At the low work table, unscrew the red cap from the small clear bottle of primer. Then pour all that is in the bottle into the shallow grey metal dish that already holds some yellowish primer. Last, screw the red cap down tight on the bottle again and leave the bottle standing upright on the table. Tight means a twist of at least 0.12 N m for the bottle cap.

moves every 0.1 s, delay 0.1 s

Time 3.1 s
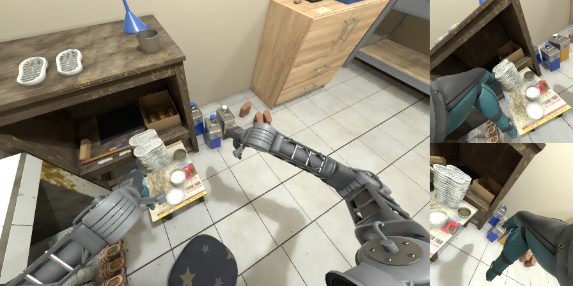C557 R516643336500600499454501589096t515488623i521606624m504606625r487607622e610619284 L441630285500600499547500412096t515512623i521394624m504394625r487393622e387604203

hold
B500498504
B500494516
B500489532
B500483548
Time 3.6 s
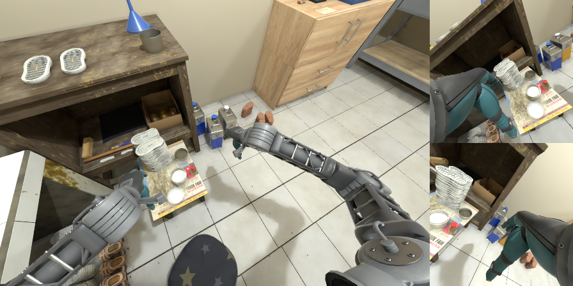C557 R516643336500600499454501589096t515488623i521606624m504606625r487607622e611619283 L440630284500600499547500412096t515512623i521394624m504394625r487393622e386604204

B499479560
B498476570
B497474575
B496474575
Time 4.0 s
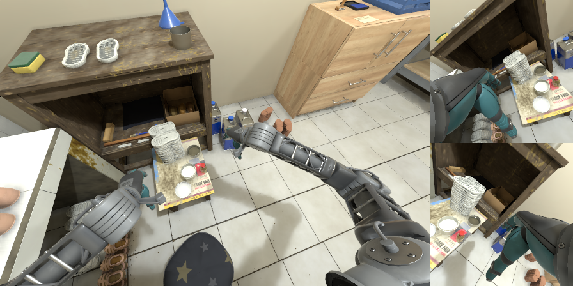C557 R516643336500600499454501589096t515488623i521606624m504606625r487607622e611619281 L441630285500600499547500412096t515512623i521394624m504394625r487393622e385604206

B495476572
B494480565
B494484554
B495488540
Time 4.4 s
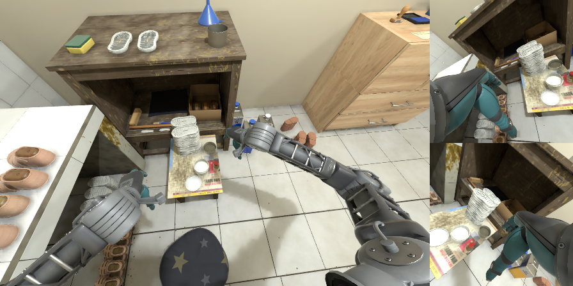C557 R516643337501600499454501589096t515488623i521606624m504606625r487607622e611619282 L441630285500600500547500412096t515512623i521394624m504394625r487393622e386604205

B497493524
hold
hold
hold
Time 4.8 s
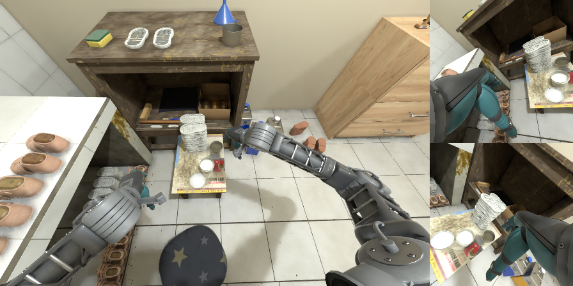C557 R516643336500600499454501589096t515488623i521606624m504606625r487607622e610619284 L441630285500600500547500412096t515512623i521394624m504394625r487393622e387604202

hold
hold
hold
hold
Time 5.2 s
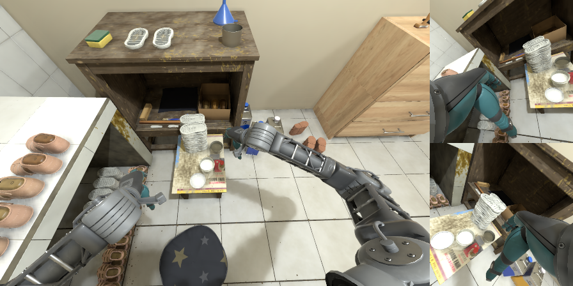C557 R516643336500600499454501589096t515488623i521606624m504606625r487607622e610619284 L440630285500600499547499412096t515512623i521394624m504394625r487393622e387604203

hold
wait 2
Li501500500r500505501
Lm501500500r500528499
Li502500500m502500500r501560478
